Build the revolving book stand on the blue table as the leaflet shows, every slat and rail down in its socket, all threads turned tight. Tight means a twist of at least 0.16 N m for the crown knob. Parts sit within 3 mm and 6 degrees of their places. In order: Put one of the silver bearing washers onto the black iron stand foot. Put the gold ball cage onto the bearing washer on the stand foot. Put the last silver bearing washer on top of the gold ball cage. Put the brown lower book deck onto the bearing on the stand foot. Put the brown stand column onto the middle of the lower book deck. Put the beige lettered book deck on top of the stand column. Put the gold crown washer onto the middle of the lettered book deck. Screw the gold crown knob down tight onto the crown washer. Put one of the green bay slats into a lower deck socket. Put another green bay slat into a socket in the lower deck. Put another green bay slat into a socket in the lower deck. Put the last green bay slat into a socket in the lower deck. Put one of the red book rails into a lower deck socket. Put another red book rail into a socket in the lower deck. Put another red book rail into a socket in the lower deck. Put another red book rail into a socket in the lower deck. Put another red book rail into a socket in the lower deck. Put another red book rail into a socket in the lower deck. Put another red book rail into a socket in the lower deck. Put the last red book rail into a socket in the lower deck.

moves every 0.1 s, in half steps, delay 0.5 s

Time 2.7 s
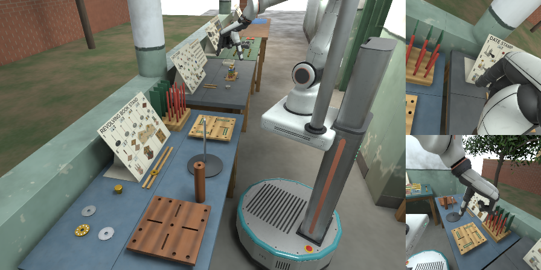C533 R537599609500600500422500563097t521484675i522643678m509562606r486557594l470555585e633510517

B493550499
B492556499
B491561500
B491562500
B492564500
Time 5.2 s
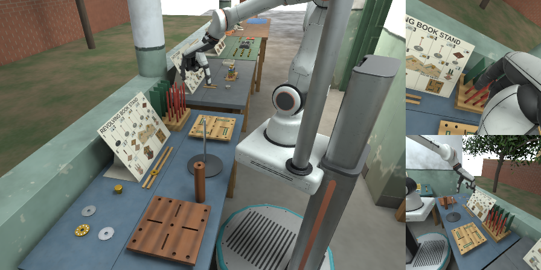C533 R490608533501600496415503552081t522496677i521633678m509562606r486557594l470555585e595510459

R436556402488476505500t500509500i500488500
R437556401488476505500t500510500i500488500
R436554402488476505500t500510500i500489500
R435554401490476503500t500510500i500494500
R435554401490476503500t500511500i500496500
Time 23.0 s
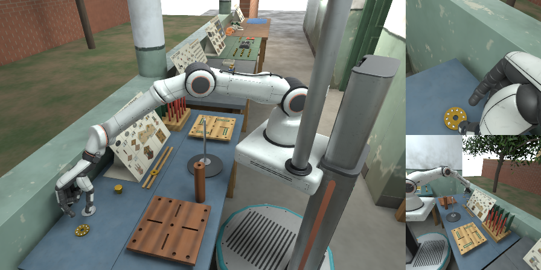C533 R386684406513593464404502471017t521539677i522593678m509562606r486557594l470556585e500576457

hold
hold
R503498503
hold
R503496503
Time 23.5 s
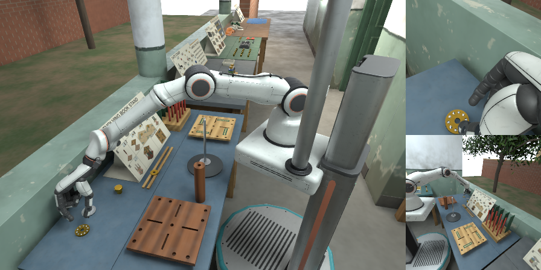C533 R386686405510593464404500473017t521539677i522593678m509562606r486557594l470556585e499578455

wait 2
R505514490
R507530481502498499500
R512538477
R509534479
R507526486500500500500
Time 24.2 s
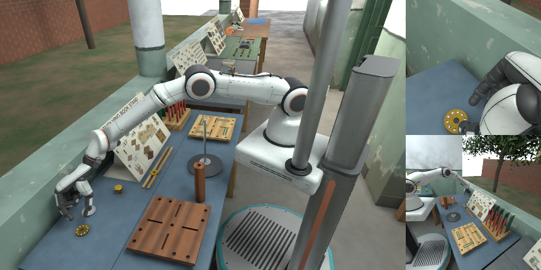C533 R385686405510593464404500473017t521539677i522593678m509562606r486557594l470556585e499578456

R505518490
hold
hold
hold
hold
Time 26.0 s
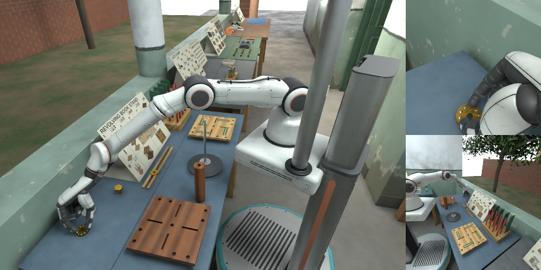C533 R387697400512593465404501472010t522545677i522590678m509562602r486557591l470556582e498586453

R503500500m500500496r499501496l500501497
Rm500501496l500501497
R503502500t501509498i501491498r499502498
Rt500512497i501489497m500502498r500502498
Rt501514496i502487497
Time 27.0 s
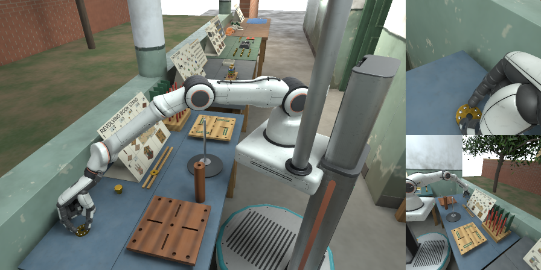C533 R387697400512593465404501472011t522544677i522590678m510564589r486560580l469559573e498586453

R505472503t502517495i503484495
R511456507t501515496i502486496m500500499
R524448519500496500500t501513496i502488496
R538446533500492500500t502515496i502486496
R555444550500490500500t502517495i502484495
R574438566499486498500t502519494i503482494
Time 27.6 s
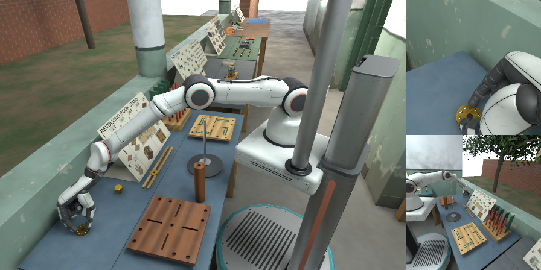C533 R387695400512593465404501472011t521544677i522589678m510564589r486561580l469559572e498585453

R587436575500482497500t502520494
R591438580500482497500
R595440582499480496500
R595440582499480496500
R595440585499480496500
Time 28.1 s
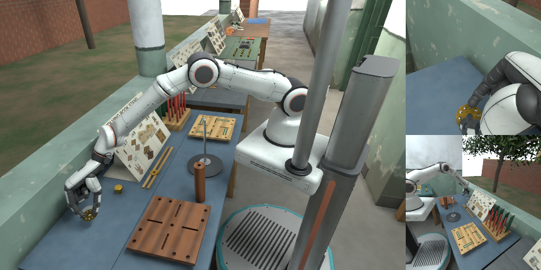C533 R397682409512593465405500467011t521544677i522589678m510564588r486561580l469559572e502567457

R595440585500480494500
R594442583500480494500
R595440582499480496500
R597440583498480494500
R595440585499480493500
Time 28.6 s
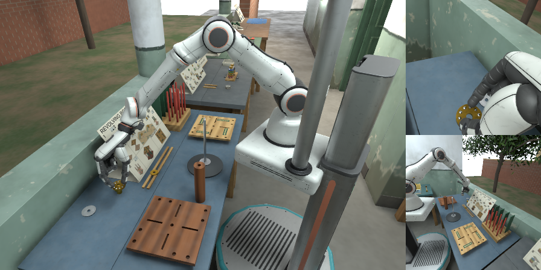C533 R422665431516593468412499453011t521544677i522589678m510564588r486561580l469559572e516543469

R595442585500480494500
R595440585500480494500
R594440583500480494500
R594440583500480494500
R595440585500478494500
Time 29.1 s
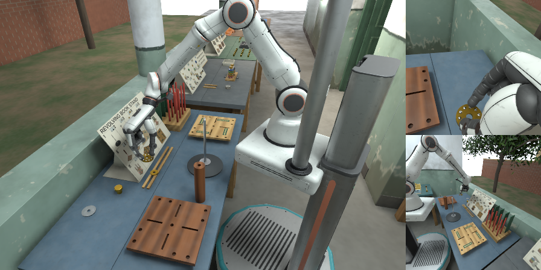C533 R447650453521593470420498440011t521544677i522589678m510564588r486561580l469559572e533527479

R595442585499480493500
R591444583499482493500
R585452575499482493500
R569468560500484494500
R542488538500490494500
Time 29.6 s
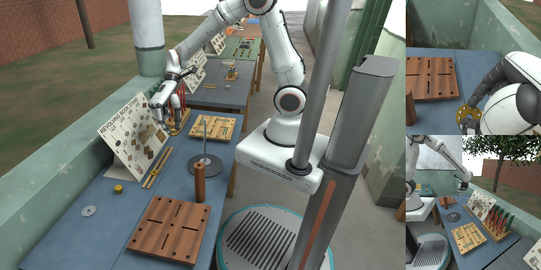C533 R473634476525594475431498427011t521544677i522589678m510564588r486561580l469559572e551517484

R520500517499494493500
R508502506
hold
hold
hold
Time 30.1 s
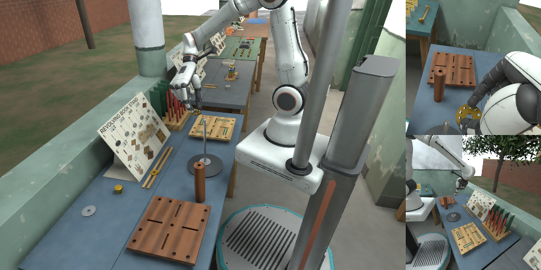C533 R494622495528594478442498419011t521544677i522589678m510564588r486561580l469559572e563514485

hold
hold
R502500499
hold
R503500500
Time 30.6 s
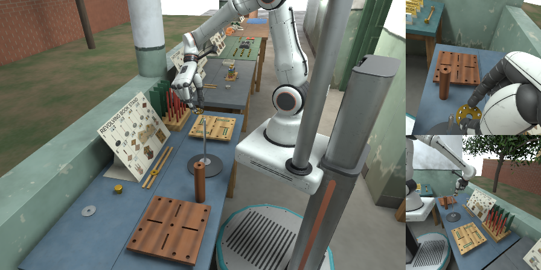C533 R496623497531593478444500417011t521544677i522589678m510564588r486561580l469559572e562514486

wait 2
R515500490
R530504480501500502500
R535508476
R532512479
R521518488
R510522497
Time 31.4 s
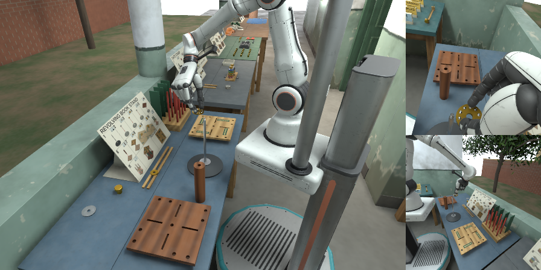C533 R496623497531593478444500417011t521544677i522589678m510564588r486561580l469559572e561514486

R503522500
R500522500
R500522500
R503526500
R503550500
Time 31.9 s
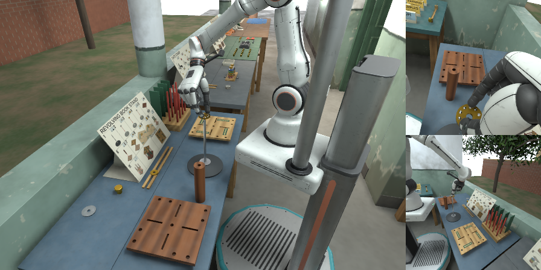C533 R503626491530593479444500417011t521544677i522589678m510564588r486561580l469559572e566512483

R502574499
R502590499
R503596500
R503602500
R502604499
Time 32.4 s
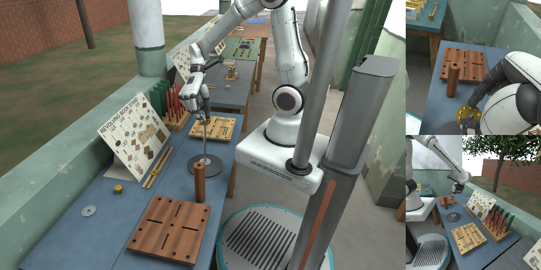C533 R503633491531593479444500417011t521544677i522589678m510564588r486561580l469559572e563514485

R502604499
R503602500
R503590500
R502576499
R502552499
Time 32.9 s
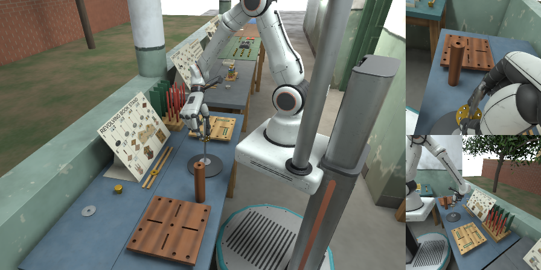C533 R503658491532592478444500417011t521544677i522589678m510564588r486561580l469559572e549521496

R503528500
R503510500
hold
hold
Rm499500501
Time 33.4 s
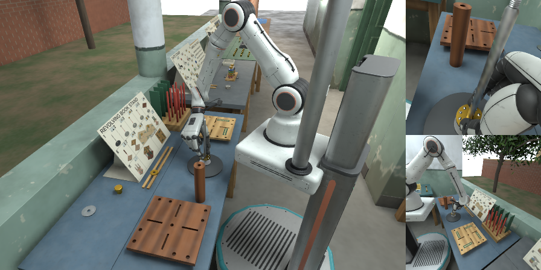C533 R503684491532592478444500417011t521544677i523589678m510564588r486561580l469559572e535536507

Rt502513496i501488496m499500503r500499502l501499502
Rt501501499i500499499m499498510r500497509l501499505
Rt501492500i499507500m500498514r500497507l502496508
Rt500491500i499508500r500498510l501498509
Rt500491501m500500507r500499507
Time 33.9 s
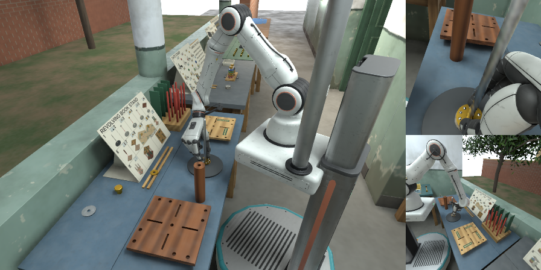C533 R503688491531593479444500417011t521544677i523589678m510564588r486561580l469559572e533538508

Rt500496500i499502500r500498504l500500504
Rt500499500m500500502r500500502
Ri500499500
hold
R502498499
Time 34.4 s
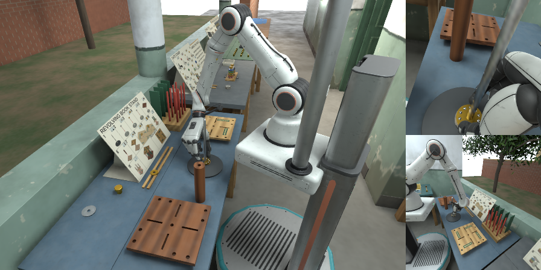C533 R503688491531593479444500417021t521537676i522597678m509562603r486558590l470556582e533538508

hold
R500498500
R494494505
R485490513
R467472526
R450456534
R452456533
R465466524
R483482511
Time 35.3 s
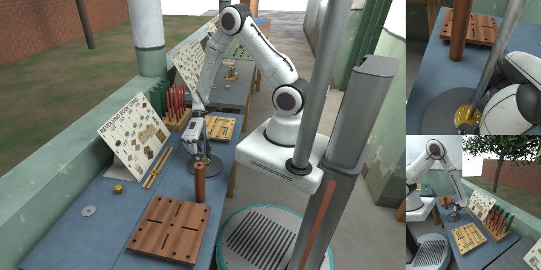C533 R502688492531593479443500418023t521535677i522598678m509562605r486557594l470556584e533538508

hold
hold
hold
R478490477513512500500t500502500i500499500
R452480452526524499500t500504500i500497500
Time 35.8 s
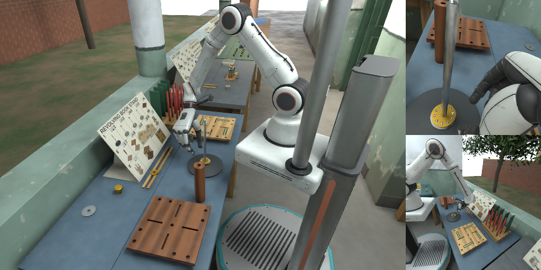C533 R491679499531593479444500417023t521535677i522597678m509562605r486557594l470556584e534537507

R432470432533534498500t500501500i499499500
R421468425534540497500t500504499i500496499
R421470428529540497500t500499500i499500500
R426474434523538496500
R433478439517534496500i500501501
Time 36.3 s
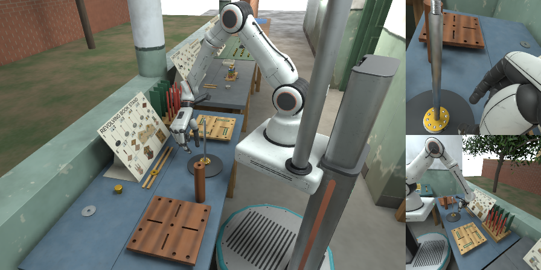C533 R487677497530594483439505421022t521536677i522597678m509562605r486557594l470556584e534535505

R437482444515532496500
R436486446512532498500
R435488445509534498500
R434490443509534498500
R431492440506536498500
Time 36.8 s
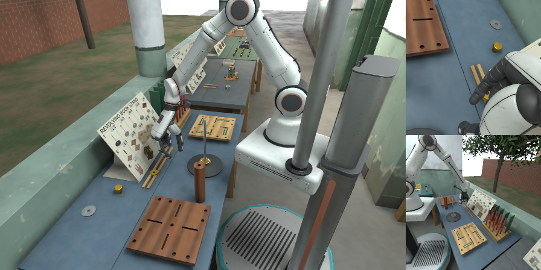C533 R467671479534594497417528452020t521538676i521596678m509562605r486557594l470556584e536525484

R427494439504538499500
R423498437503542500500
R420500434501544504500
R420502434500546506500
R424506438498548510500
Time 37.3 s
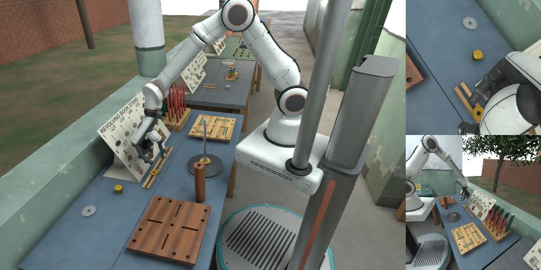C533 R448668464538592494409536483021t521537676i522596678m509562605r486557594l470556584e531528474

R431510446498548513500
R438512455497546515500
R446514461499542517500
R454516468500540518500
R458516472501536520500
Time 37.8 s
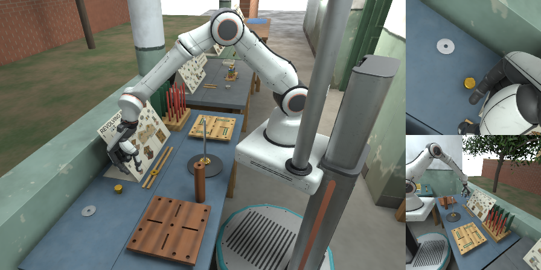C533 R426669446533592479410537521021t521537676i522596678m509562605r486557594l470556584e521536464

R465518477503534519500
R468520480503534519500
R469522482504534520500
R468524480507536523500
R461530475511540525500
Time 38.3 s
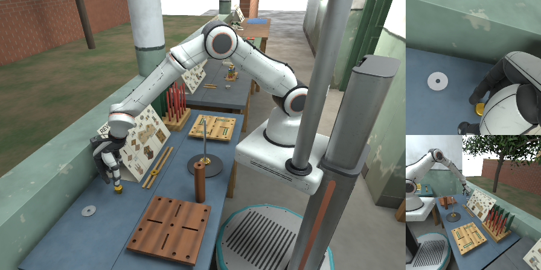C533 R409673435510594469422527556021t521537676i522596678m509562605r486557594l470556584e515544456

R458538472513544528500
R466538479509532523500
R480532486506516513500
R492516496
hold
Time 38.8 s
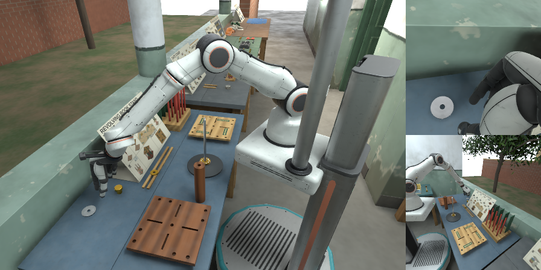C533 R398680429483595473441512580021t521537676i522596678m509562605r486557594l470556584e512552448

hold
hold
R495514497498500501500
R485530492
R482538491
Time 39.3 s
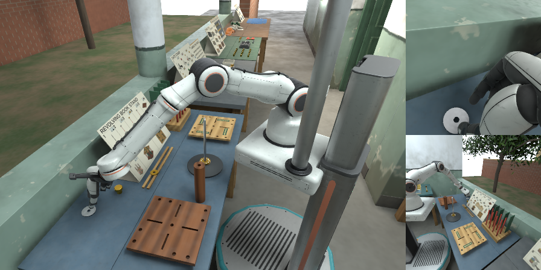C533 R390687425467593484457500590021t521537676i522596678m509562605r486557594l470556584e507567438

R482534491498500501500
R489526493
R495516497
R499506498
hold
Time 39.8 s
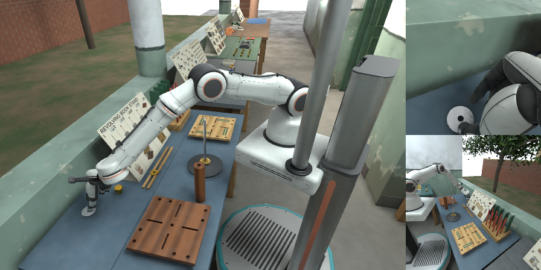C533 R387692424467593483457501590021t521537676i522596678m509562605r486557594l470556584e506571438

hold
hold
Ri499500499
R501496502
hold
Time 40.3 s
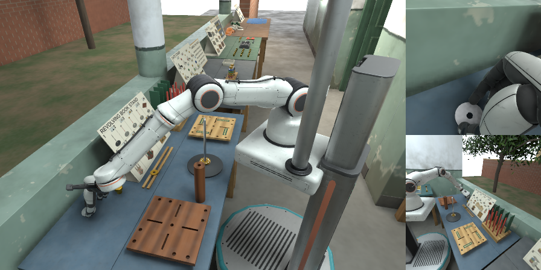C533 R385698423466593483457501590021t521537676i522596678m509562605r486557594l470556584e504580437

hold
R503496500
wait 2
Rt500505500i500496500
Ri501491501
hold
Rt500504500i500499500
Rt500504499i500496498
Rt501512497i501489496m500500496r500500496l500501497
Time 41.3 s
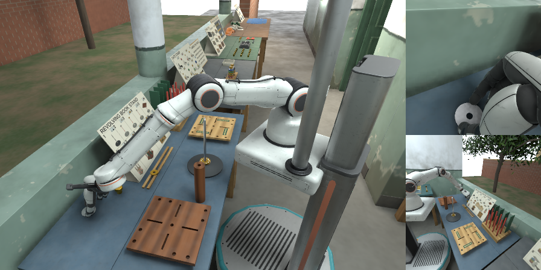C533 R385697423466592483457501590021t521537676i521596677m509562605r486557594l470556584e504580437

Rt501517495i502482495l501500496
Rt501511497i502489497m500500495r500500496l501501496
Rt500509498i501491498m500500495r500500496l501501496
Rr500500496
Rm500500496r500501496l500501497
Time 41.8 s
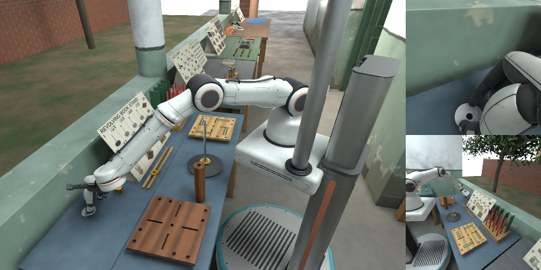C533 R385697423466592483457501590014t521541677i522591678m509562605r486557594l470556584e504580437

Rm500500496r500501496l500501497
hold
Rm500500496r499501496l500501497
R503500500m500500496l500501497
hold
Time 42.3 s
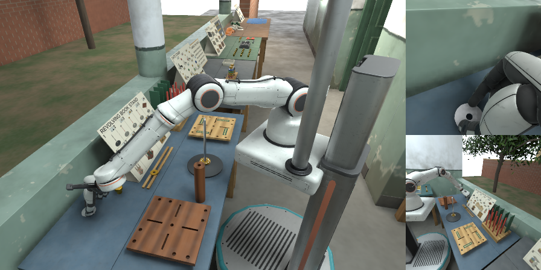C533 R385697423466592483457501590014t522541677i521591678m509562598r486557587l470557578e504580437

R503502500m500501497r500502498l500501498
Rt501511497i502489497
Rt501513496i502487496
Rt501515496i502485496r499502499
Rt501517496i502483495
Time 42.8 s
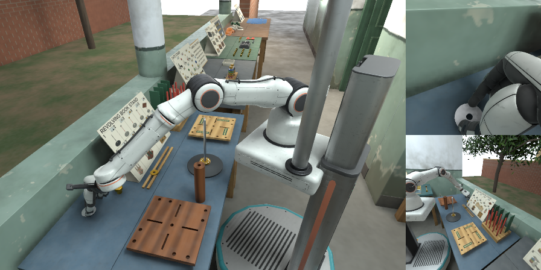C533 R385698423466592483457501590014t521541677i521591678m510562591r486558581l469559574e504580437

R503496500t501520495i503481494
R503486500
R503472500499498498500t501517495i503484495m500501500
R505458503500496497500t501515496i502485496
R513448512499490493500t501513496i502487496
R524440519497480487500t501515496i502485496
R535434528497472481500t501517495i503483495
R544432536498464479500t501519495i503481494
